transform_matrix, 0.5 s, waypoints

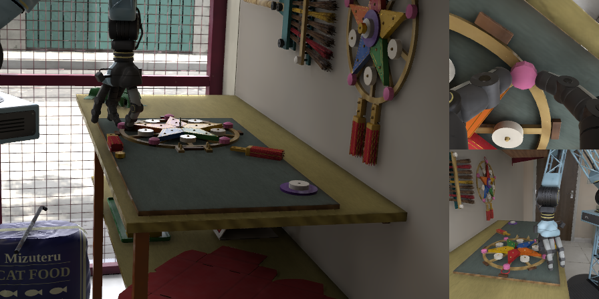R 616 170 40, 0 -3 -100, -6 100 -3, 24, tips 0 -25 175, 30 95 176, 0 22 176, -30 95 176. Base. Camera -670 -1577 517, 68 69 -25, 72 -69 5
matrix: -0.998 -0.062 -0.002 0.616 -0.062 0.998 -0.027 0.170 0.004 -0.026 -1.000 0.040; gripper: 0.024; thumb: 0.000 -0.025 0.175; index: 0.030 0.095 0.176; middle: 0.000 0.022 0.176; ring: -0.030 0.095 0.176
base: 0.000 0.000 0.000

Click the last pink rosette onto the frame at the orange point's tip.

matrix: -0.998 -0.062 -0.003 0.616 -0.062 0.998 -0.026 0.170 0.005 -0.026 -1.000 0.043; gripper: 0.032; thumb: 0.000 -0.030 0.175; middle: 0.000 0.026 0.177
